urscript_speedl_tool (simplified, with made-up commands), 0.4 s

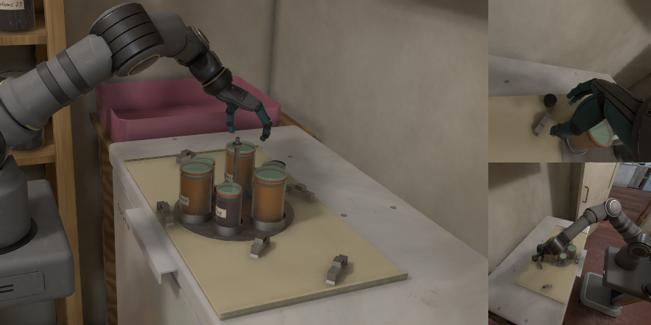R 30 444 1228, 10 96 27, 94 0 -35, 59, tips 13 3 105, 18 75 105, 3 75 105. Base. Camera 562, 2 39 92, 100 -5 0

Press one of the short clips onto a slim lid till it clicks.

speedl(in_tool([-0.009, 0.001, 0.075, 0.01, 0.04, 0.02]), a=5)
rq_move(67)
set_thumb([0.000, 0.000, 0.000])
set_index([0.000, 0.000, 0.000])
set_middle([0.000, 0.000, 0.000])
set_base([0.000, 0.000, 0.000])
